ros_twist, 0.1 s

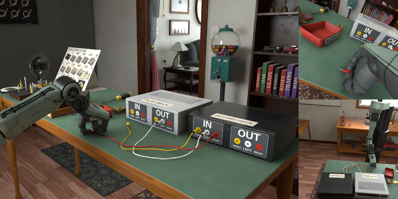R 302 306 -2, -18 19 -96, 73 68 0, 0, tips 23 42 128, 26 66 130, 8 52 81, -13 49 73. Base. Camera 566 -686 405, -4 97 -26, 100 3 -1

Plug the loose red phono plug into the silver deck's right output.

twist: {linear: {x: 0.000, y: 0.000, z: 0.016}, angular: {x: 0.00, y: 0.00, z: 0.00}}
gripper: {position: 0.000}
thumb: {thumb_x: 0.000, thumb_y: 0.000, thumb_z: 0.000}
index: {index_x: 0.000, index_y: 0.000, index_z: 0.000}
middle: {middle_x: 0.000, middle_y: 0.000, middle_z: 0.000}
ring: {ring_x: 0.000, ring_y: 0.000, ring_z: 0.000}
cmd_vel: {linear: {x: 0.000, y: 0.000}, angular: {z: 0.00}}
